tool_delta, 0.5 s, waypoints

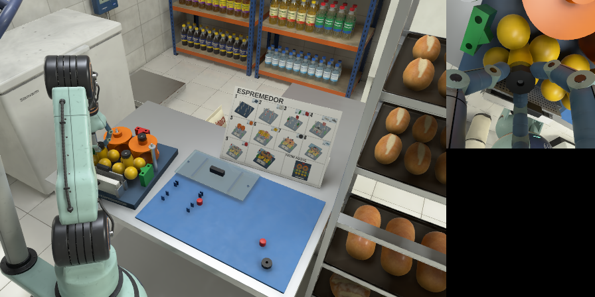R -454 876 1018, 0 100 0, 93 0 -37, 27, tips 0 -22 146, 18 10 146, -19 11 146. Base. Camera 1022, 0 66 75, 100 -1 0

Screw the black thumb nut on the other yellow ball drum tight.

R500500500500500567509t500495500i504502500m497501500 B500500500
